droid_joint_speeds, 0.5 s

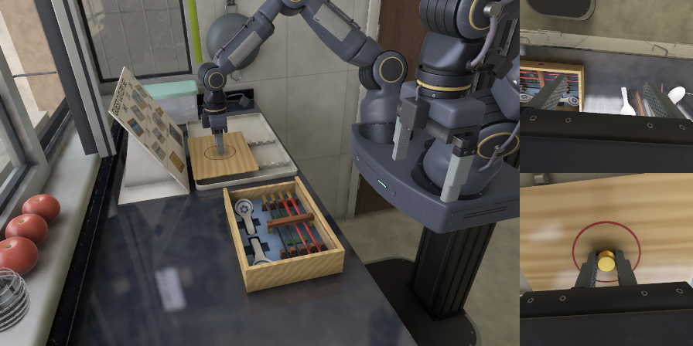R joints 6 47 1 81 -26 53 11, 553 -259 53, 0 0 -100, 0 100 0, 25. L joints -17 -10 -25 109 -25 79 -3, 311 347 276, 0 0 -100, 0 100 0, 110. Torso joints 524. Base. Camera 639 733 557, -18 -84 -52, -97 23 -4

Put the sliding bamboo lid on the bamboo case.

[-0.28, -0.20, -0.03, 0.44, -0.03, -0.14, 0.35, 1.00, 0.00, 0.00, 0.00, 0.00, 0.00, 0.00, 0.00, 0.00, 0.000, 0.000, 0.000, 0.000]
